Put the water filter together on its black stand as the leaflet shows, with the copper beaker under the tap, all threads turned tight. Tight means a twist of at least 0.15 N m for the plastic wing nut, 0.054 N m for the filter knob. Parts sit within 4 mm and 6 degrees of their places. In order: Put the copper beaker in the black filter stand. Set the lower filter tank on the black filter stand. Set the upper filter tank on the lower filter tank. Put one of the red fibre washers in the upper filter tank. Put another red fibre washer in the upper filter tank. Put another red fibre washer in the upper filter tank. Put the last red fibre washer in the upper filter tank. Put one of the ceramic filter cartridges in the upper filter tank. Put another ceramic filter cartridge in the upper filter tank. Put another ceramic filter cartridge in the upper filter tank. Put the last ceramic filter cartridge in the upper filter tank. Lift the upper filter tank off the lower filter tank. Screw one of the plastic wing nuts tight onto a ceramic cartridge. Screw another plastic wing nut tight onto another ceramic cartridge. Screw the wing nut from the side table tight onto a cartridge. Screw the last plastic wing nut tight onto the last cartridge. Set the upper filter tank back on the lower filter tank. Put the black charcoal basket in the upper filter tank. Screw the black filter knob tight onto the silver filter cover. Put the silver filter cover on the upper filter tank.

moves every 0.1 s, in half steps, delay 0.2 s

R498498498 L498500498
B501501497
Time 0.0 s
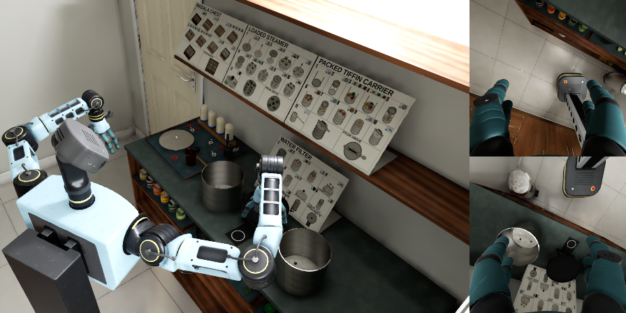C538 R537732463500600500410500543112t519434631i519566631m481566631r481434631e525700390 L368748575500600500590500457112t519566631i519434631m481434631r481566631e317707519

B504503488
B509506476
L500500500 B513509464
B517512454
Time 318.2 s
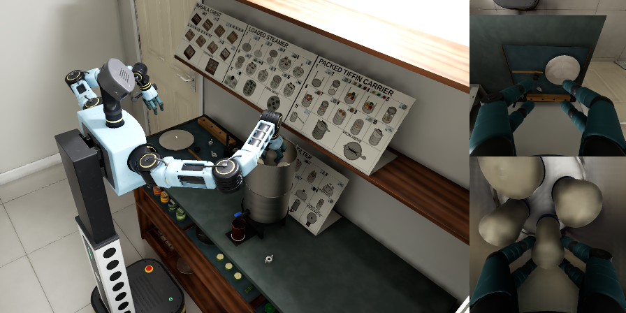C538 R551739557513595527409500542034t519475631i519525631m481522630r481479630e504702478 L412746652523596519436500577043t519529631i519470631m481471630r481529631e325712645

R498512498i502473489m502479492r502521492
R498512498i502473489m502479492r502521492
R496512498i502473489m502479492r502521492
R496512498i502473489m502479492r502521492
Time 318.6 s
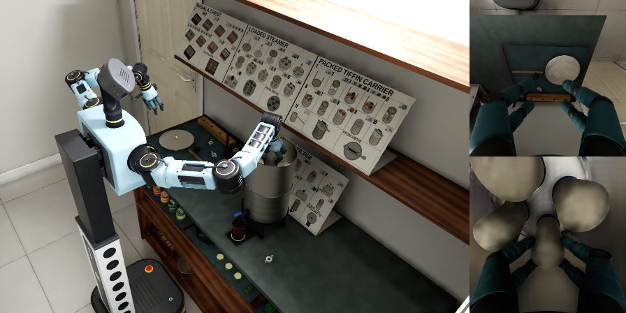C538 R551742557513595527409500542034t519475631i519525631m481522630r481479630e504703478 L412746652523596519436500577043t519529631i519470631m481471630r481529631e325712645

R496510498i502473489m502479492r502521492
R498496498i502473489m502479492r502521492
Ri502473489m502479492r502521492
Ri502473489m502479492r502521492
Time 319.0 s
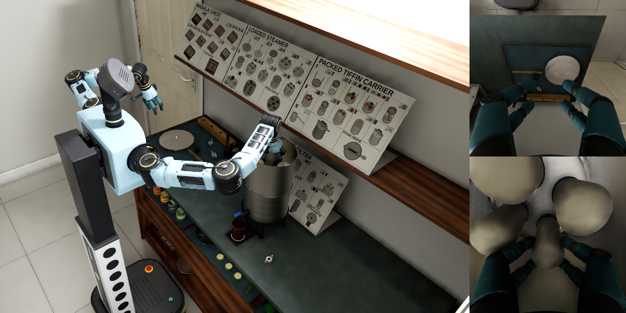C538 R551743557514595527409501542034t519475631i519525631m481522630r481479630e504703478 L412746652523596519436500577043t519529631i519470631m481471630r481529631e325712645

Ri502473489m502479492r502521492
Ri502473489m502479492r502521492
R496498498i502473489m502479492r502521492
Rt499510497i501483494m501487496r501513496
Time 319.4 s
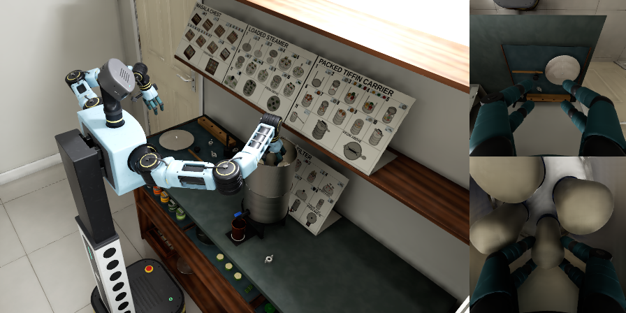C538 R551743557513596527409500542034t519475631i519525631m481522630r481479630e504703478 L412746652523596519436500577043t519529631i519470631m481471630r481529631e325712645

Rt500502500i500497500m500498500r500502500
Rt500498500i500502500m500502500r500498500
Rt500496500i500504500m500504500r500496500
Rt500496500
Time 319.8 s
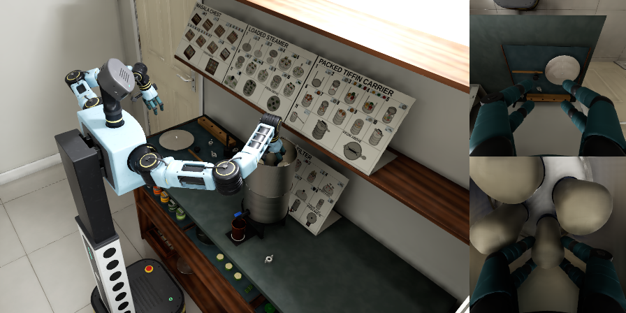C538 R551743557513595527409500542036t519474631i519527631m481523631r481478631e504703478 L412746652523596519436500577043t519529631i519470631m481471630r481529631e325712645

hold
hold
Ri500499500m500501500r500499500
Ri500499500
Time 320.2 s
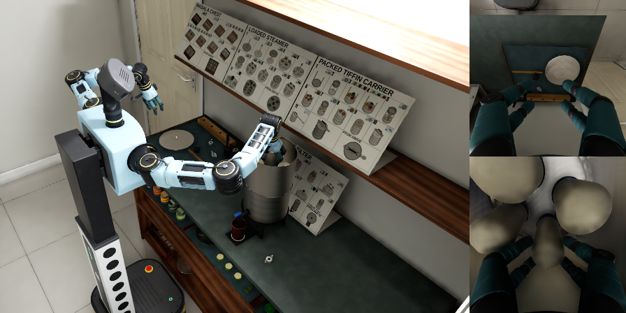C538 R551743557513595527409500542043t519471631i519530631m481526631r481474631e504703478 L412746652523596519436500577043t519529631i519470631m481471630r481529631e325712645

Rt500499500
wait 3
R498492498
R498482498
R498460500
R498438500
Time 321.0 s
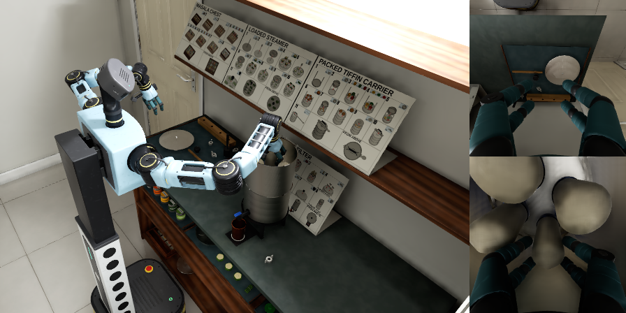C538 R551742557513595527409500542043t519470631i519529631m481527631r481474631e504703478 L412746652523596519436500577043t519529631i519470631m481471630r481529631e325712645

R496410500i500501500m500502500r500497500
R492390500498496500500
R476386505496486498500m500503500r500497500
R454394513494474496500
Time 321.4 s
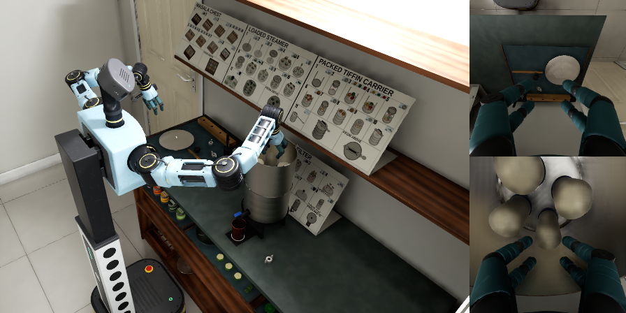C538 R551731557513595527409500542043t519470631i519529631m481528631r481473631e504700480 L412746652523596519436500577043t519529631i519470631m481471630r481529631e325712645

R423416522490456494500
R397438529488442492500
R385458531486434492500
R387470529486436492500e494476514
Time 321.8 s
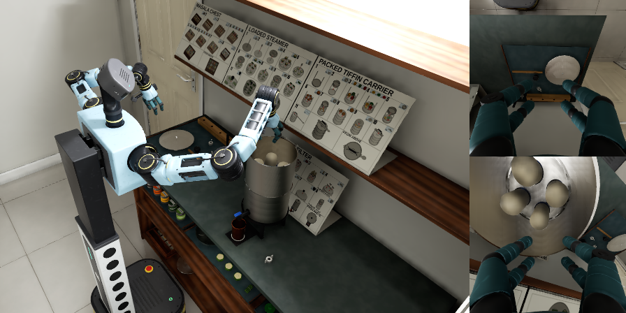C538 R542715560511596525404504526044t519470631i519530631m481530631r481471631e504694484 L412746652523596519436500577043t519529631i519470631m481471630r481529631e325712645

R409480523488448494500
R436488516492462496500
R466494507
R484498502
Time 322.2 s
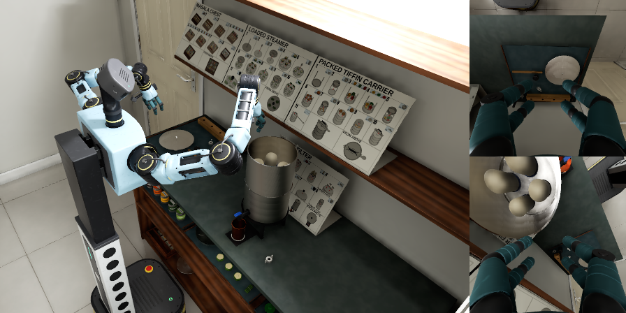C538 R525709565508597521401510492044t519470631i519530631m481530631r481471631e503690486 L412746652523596519436500577043t519529631i519470631m481471630r481529631e325712645

hold
hold
hold
hold
